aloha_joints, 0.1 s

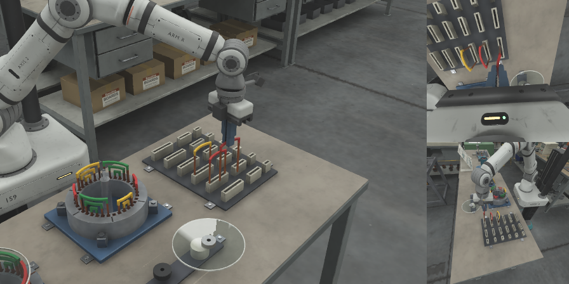R joints -39 36 76 0 68 -50, 541 395 1033, 0 0 -100, 100 -2 0, 4. Torso joints 485. Camera 1246 -345 1675, -60 59 -54, 68 73 3
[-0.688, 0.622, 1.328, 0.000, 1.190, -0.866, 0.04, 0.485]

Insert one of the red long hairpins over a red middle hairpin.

[-0.676, 0.569, 1.387, 0.000, 1.184, -0.708, 0.00, 0.485]
